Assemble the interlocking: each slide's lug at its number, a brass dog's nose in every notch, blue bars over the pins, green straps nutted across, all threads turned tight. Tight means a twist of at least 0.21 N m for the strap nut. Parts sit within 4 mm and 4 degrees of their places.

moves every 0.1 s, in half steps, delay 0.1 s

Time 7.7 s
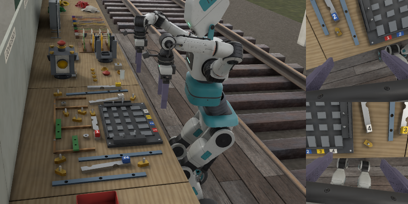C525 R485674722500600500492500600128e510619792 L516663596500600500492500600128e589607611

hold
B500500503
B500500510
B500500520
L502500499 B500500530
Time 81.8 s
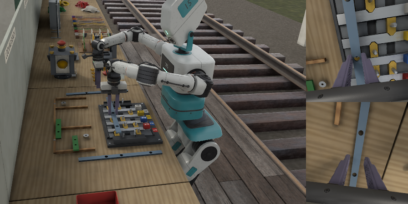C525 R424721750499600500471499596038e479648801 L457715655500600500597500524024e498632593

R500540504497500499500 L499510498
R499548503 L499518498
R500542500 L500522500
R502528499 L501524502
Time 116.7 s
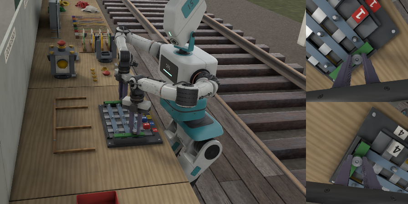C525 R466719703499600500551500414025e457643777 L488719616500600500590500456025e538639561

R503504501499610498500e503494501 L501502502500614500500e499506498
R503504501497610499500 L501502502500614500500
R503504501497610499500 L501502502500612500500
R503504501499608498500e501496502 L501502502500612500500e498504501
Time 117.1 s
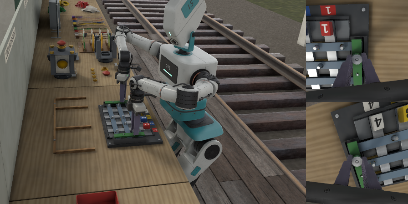C525 R466719703499600500462500408025e457642777 L488719616499600500515500401025e538642561

R503504501499604498513 L501502502500606500513
R503504501499578498500 L501502502500580500500
R503504501499546498500 L500502500500548500500
R502504499500522500500 L500502500500522500500
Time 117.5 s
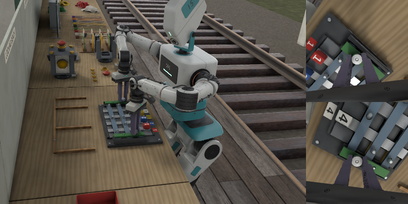C525 R466719703500600500413500450025e457641777 L488719616500600500449500414025e538643560

hold
hold
hold
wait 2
R500500500500452500500 L500500500500452500500e499492503
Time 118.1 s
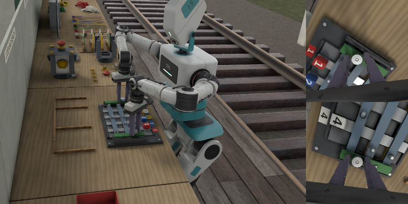C525 R467720703499600500411500455038e457641777 L488719616500600500444500417038e538643560

R500500500500404500500 L500500500500404500500
R501500502500388500500e502500504 L500500500500390500500
R500500500500388500500 L500500500500390500500
R500500500500388500500 L500500500500388500500e499490503
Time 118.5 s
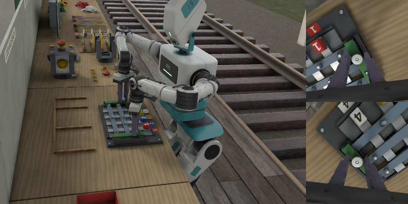C525 R467719703500600500459500409038e457642777 L488719616499600500508500400038e538642561

R500500500500388500500 L500500500500388500500
R500500500500386500500 L500500500500388500500e499490503
R500500500501386502500 L500500500500388500500
R500500500501388502500e500500500 L500500500500388500500e499490503
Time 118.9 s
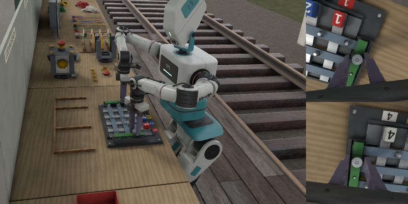C525 R467719703500600500533500405038e457643777 L488719616499600500574500433038e538640561

R500502500500388500500 L500500500500388500500
R500500500500386500500 L500500500500390500500
R500500500500386500500e501502502 L500500500502390499500e501490502
R500500500500386500500 L500500500502388499500
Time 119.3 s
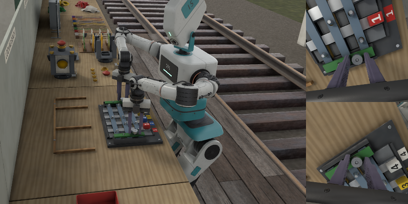C525 R467719703500600500593500463038e457644777 L488719616500600500599501511038e538638561

R500500500500388500500 L500500500500388500500
R500500500500388500500e499502498 L500500500500388500500e500488504
R500500500500386500500 L500500500500388500500
R500500500501386502500 L500500500500388500500
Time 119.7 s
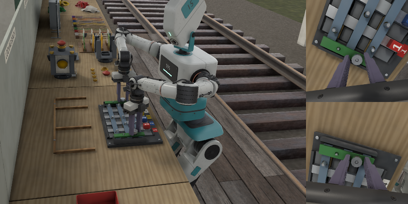C525 R467719703500600499583500556038e457645778 L488719616500600500547500588038e538635562

R500500500501388502500e499502498 L500500500500388500500e498486505
R500500500500388500500 L500500500500388500500
R500500500502386499500 L501500502500390500500
R500500500503386501500e499500498 L500500500503390501500e502488504
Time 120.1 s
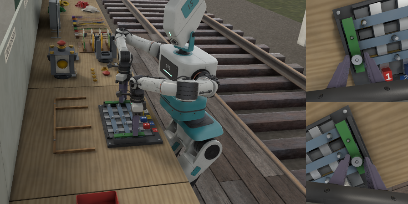C525 R467719703500600499521501598038e457645778 L488719616500600500475500597038e537633563

R500500500500388500500 L500500500503388501500
R500500500500388500500 L502500499500388500500
R500502500500386500500e500502500 L500500500500388500500e498486505
R500500500501386502500 L500500500500388500500
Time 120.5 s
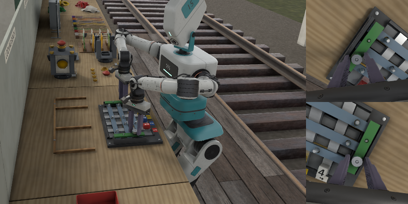C525 R467719703500600500431500573038e457646778 L488719616500600500406500535038e538630564

R500500500501392502462 L500500500500394500462
R500500500500420500500 L500500500500422500500e502488504
R500500500500454500500 L500500500500454500500
R500500500500480500500 L500500500500478500500
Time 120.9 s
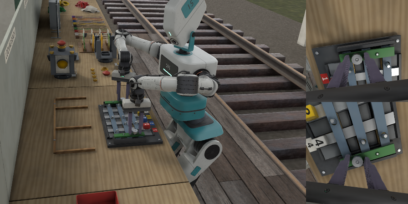C525 R467719703500600500401500512038e457647778 L488719616500600500405500468026e537628565

R500500500500494500500
hold
hold
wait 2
R502500499500548500500e500492500 L500500500500548500500
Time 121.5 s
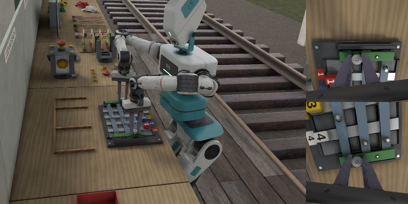C525 R466719703500600500400500507026e457647778 L488719616500600500407500463025e537628565

R502500499500596500500 L500500500500596500500
R502500499499612498500 L500500500500610500500e500512496
R502500499499612498500 L500500500500610500500
R500500500499612498500e502492499 L500500500500612500500
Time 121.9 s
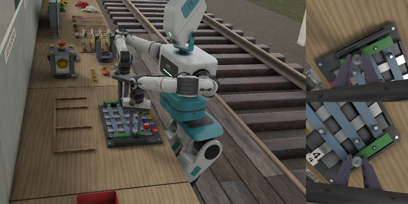C525 R467720703500600500420500560026e457646778 L488719616500600500402500518025e538630564

R500500500500614500500 L500500500500612500500
R500500500500614500500 L500500500500612500500e502512495
R500500500500614500500 L498500501500612500500
R501500502500614500500 L498500501500612500500e499508498
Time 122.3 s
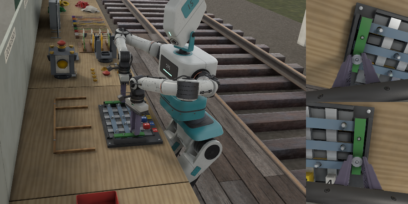C525 R467720703500600500504500600025e457645777 L488719616500600500459500591025e538634563

R501500502497612499500 L498500501500612500500
R501500502500612500500e501492502 L498500501498612501500
R501500502500614500500 L498500501498612501500
R501500502500614500500 L498500501500612500500e497508499
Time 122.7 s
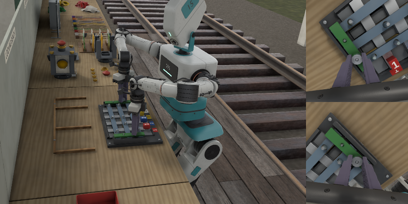C525 R467720703500600500571500570025e457645777 L488719616500600500532500595025e538635562

R501500502500614500500 L498500501498612501500
R501500502500614500500e501494502 L499500503498612501500
R501500502500612500500 L499500503500612500500
R501500502498612501500 L499500503501612502500e500504500
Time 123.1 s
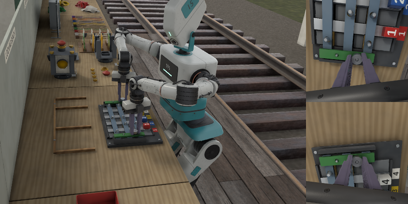C525 R466720703500600500600500490025e457644777 L488719616500600500592500538025e538638562

R501500502498614501500 L499500503501612502500
R503500501499614498500e503490501 L499500503500612500500
R503500501499612498500 L499500503500612500500
R503500501499612498500 L499500503501612502500e503508496
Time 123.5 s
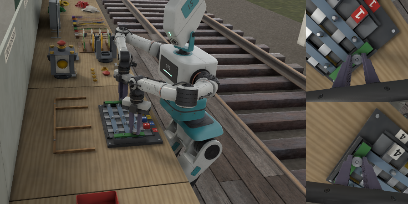C525 R466720703500600500557500418025e457643777 L488719616500600500589500455025e538639561

R503500501499614498500 L501500502500612500500
R503500501497614499500 L501500502500612500500e501508497
R503500501497612499500 L501500502500612500500
R503500501499612498500e503494501 L501500502500612500500e501504497
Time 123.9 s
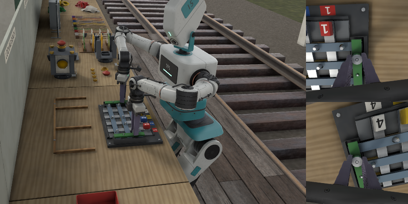C525 R466720703500600500465500406025e457642777 L488719616500600500514500401025e537642561

R503500501500608500513 L501500502500606500513
R503500501500580500500 L501500502500578500500
R503500501499548498500 L501500502500546500500
R500500500498522501500 L500500500500522500500
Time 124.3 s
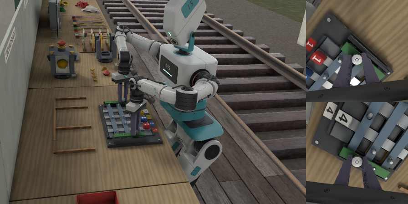C525 R467720703500600500413500450038e457641777 L488719616500600500449500414029e537643561

hold
R499500498500500500500
hold
hold
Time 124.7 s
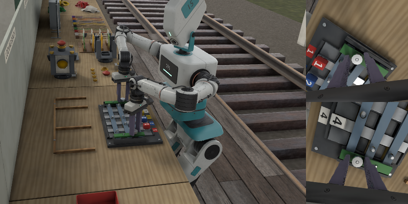C525 R467720703500600500410500456038e457641777 L488719616500600500444500417038e537643560

hold
R500500500500452500500 L500500500500452500500e499490503
R500500500500404500500 L500500500500404500500
R500500500500388500500e500502500 L500500500500390500500
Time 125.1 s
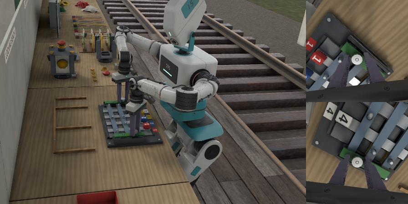C525 R467720703500600500432500427038e457642777 L488719616500600500477500403038e537642561

R500500500500386500500 L500502500500390500500
R500500500501386502500 L500500500500388500500e499490503
R501502502501388502500 L501500502500388500500
R500500500500388500500e500502500 L500500500501388502500
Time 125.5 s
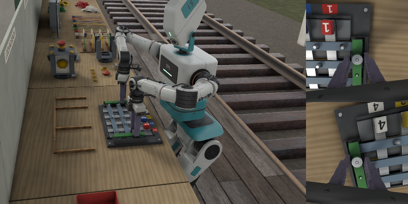C525 R467720703499600500512500401038e457643777 L488719616500600500558500418038e537640561

R500500500500386500500 L500500500501388502500
R500500500500386500500 L500500500500388500500e499488503
R500500500500388500500 L500500500500388500500
R500500500500388500500e500502500 L500500500500388500500
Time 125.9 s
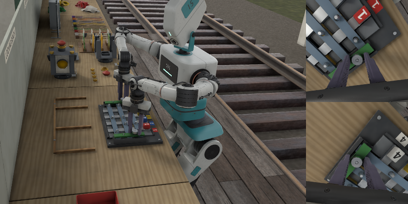C525 R467720703500600500577500436038e457643777 L488719616499600500598501480038e538639561

R500500500500386500500 L500500500502390499500e501490502
R500500500500386500500 L500500500502390499500
R500500500500388500500 L500500500500388500500
R500500500500388500500e500502500 L500500500500388500500e500488504
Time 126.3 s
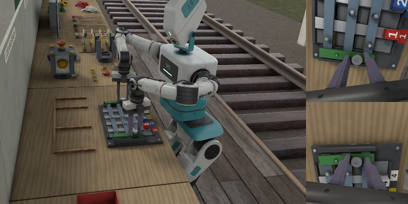C525 R467720703500600500599500517038e457644777 L488719616499600500580500560038e538637562

R500500500500388500500 L500500500502388499500
R500500500500386500500 L500498500502388499500
R500500500501386502500e500502500 L500498500500388500500e498484505
R500500500501388502500 L500500500500388500500
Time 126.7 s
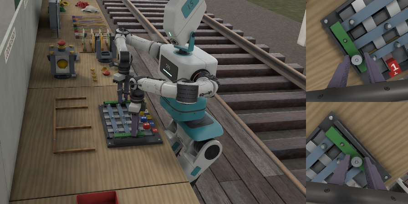C525 R467720703500600500542500591038e457645778 L488719616499600500496500600038e538634563

R500500500500388500500 L500500500500388500500
R500500500500386500500e500500500 L500500500502388499500e500488504
R500500500500386500500 L500500500502390499500
R500500500501388502500 L500500500500390500500
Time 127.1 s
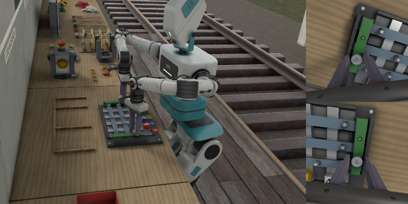C525 R467720703500600499458501591038e457646778 L488719616500600500422500563038e538632563

R500500500501388502500 L500500500500388500500e499486507
R500500500500386500500e501498502 L500500500500388500500
R500500500500392500462 L500500500500394500462
R500500500501420502500 L500500500501422502500
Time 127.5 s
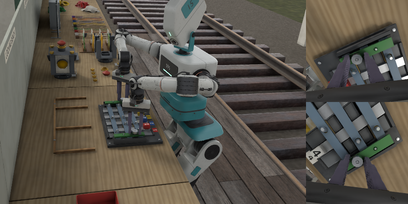C525 R467720703500600499404500528038e457646778 L488719616500600500401500484038e537629565

R500500500501452502500 L500500500500454500500
R502500499500478500500 L502500499500478500500
hold
hold
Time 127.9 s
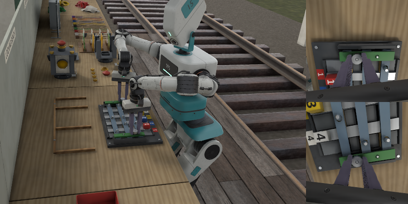C525 R466720703499600500400500506025e457647778 L488719616499600500407499463025e538628565

hold
hold
R502500499500548500500 L500500500500548500500
R502500499499598498500e500494500 L500500500500596500500e499508498
R502500499499612498500 L500500500500610500500
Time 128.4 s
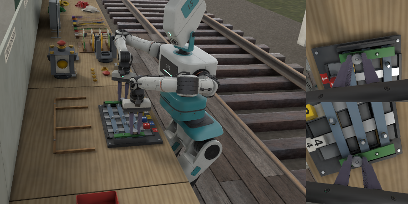C525 R467720703500600500409500541025e457647778 L488719616500600500400500498025e538630564

R502500499499612498500 L499500498500610500500
R500500500499614498500 L499500498500612500500e500512496
R500500500499614498500 L499500498498612501500
R500500500499614498500e502492499 L499500498498612501500
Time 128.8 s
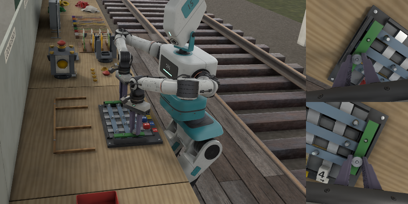C525 R467720703500600500472500596025e457646777 L488719616500600500432500574025e538633563

R500500500499614498500 L497500499498612501500
R500500500497614499500 L497500499498612501500e499508498
R501500502498612501500 L498500501500612500500
R501500502500612500500e501494502 L498500501498612501500
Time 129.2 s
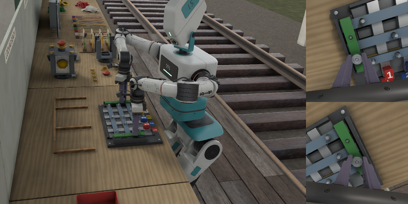C525 R467720703500600500555500584025e457645777 L488719616500600500511500599025e538635562

R501500502499614498500 L498500501498612501500
R501500502498614501500 L496500502500612500500e497506499
R501500502498614501500 L496500502500612500500
R501500502499614498500e503494505 L497500504501612502500
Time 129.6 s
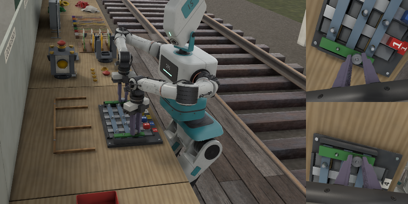C525 R466720703500600500599500512025e457645777 L488719616500600500582500557025e538637562

R501500502499612498500 L499500503501612502500
R501500502500612500500 L499500503501612502500e500504500
R502500504500614500500 L499500503501612502500
R504500503500614500500 L500500504501612502500
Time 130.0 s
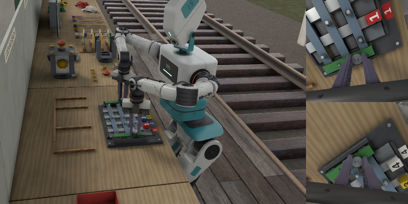C525 R466720703500600500581500441025e457644777 L488719616500600500599500486025e538639561

R504500503499614498500e503492501 L500500504501612502500e501510497
R503500501499612498500 L500500504500614500500
R503500501499612498500 L502500504500614500500e498502501
R503500501499614498500 L501502502500612500500
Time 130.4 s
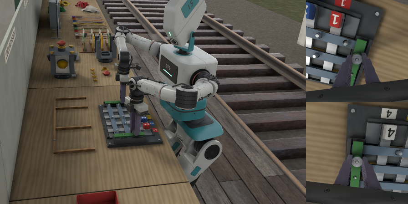C525 R466720703500600500496500400025e457643777 L488719616500600500544500410025e537641561

R503500501499614498500 L501502502500612500500
R503500501497612499500e503494501 L501502502500612500500e500508500
R503500501497608499513 L501502502500606500513
R503500501500580500500 L503502501500578500500
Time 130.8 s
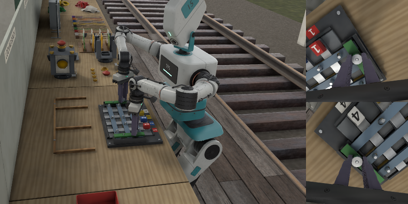C525 R466720703500600500422500437025e457642777 L488720616500600500463500407025e537642561

R503500501500548500500 L503502501500548500500
R502500499500522500500 L502502499500522500500
hold
hold
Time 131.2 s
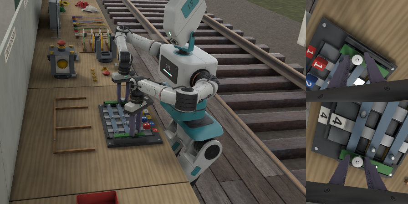C525 R467720703500600500410500456038e457642777 L488720616500600500443500418038e538643560

R500500500
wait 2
R500500500500452500500 L500498500500454500500e499490503
R500500500500404500500 L500498500500406500500
R500500500500388500500e500504504 L500500500500390500500
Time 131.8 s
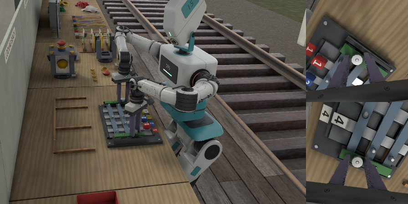C525 R467720703500600500424500435038e457642777 L488720616500600500465500406038e538642561

R500500500500386500500 L500502500500388500500
R500500500500386500500e501500502 L500500500500388500500e501490502
R500500500500388500500 L501500502500388500500
R500500500500388500500 L501500502501388502500
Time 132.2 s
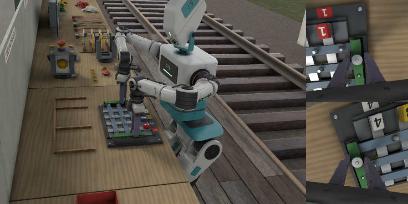C525 R467720703500600500501500400038e457643777 L488720616500600500548500412038e537641561

R500500500500386500500e501502502 L500500500501388502500e501490502
R500500500500386500500 L499500498502388499500
R500500500500388500500 L500500500502388499500
R498500501500388500500e501502502 L500500500500388500500e499490503
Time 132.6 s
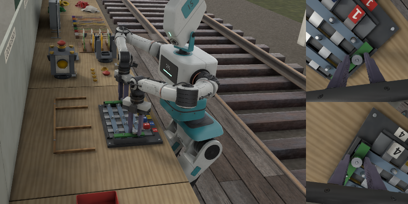C525 R467720703500600500569500428038e457643777 L488720616499600500595501469038e538639561

R500500500500386500500 L500500500500388500500
R500500500500386500500 L500498500500388500500e499490503
R500500500500386500500 L500500500502388499500
R500500500500388500500 L500500500502388499500e498488505
